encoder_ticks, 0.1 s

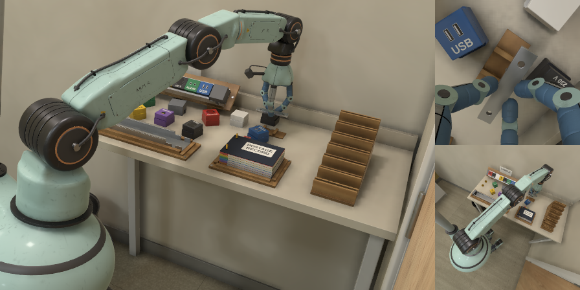R joints 1 55 34 -1 83 -24, 657 -13 72, -3 -2 -100, 91 40 -3, 18, tips 0 -20 147, 12 10 145, -11 10 145. Torso joints 190. Base. Camera -449 -803 698, 64 59 -49, 70 -71 7
2057,2668,2430,2039,2993,1770,18,0,-20,147,12,10,145,-11,10,145,190,0,0,2048

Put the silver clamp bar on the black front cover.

2066,2583,2555,2044,2954,1864,3,0,-11,144,8,4,143,-8,4,143,190,0,0,2048
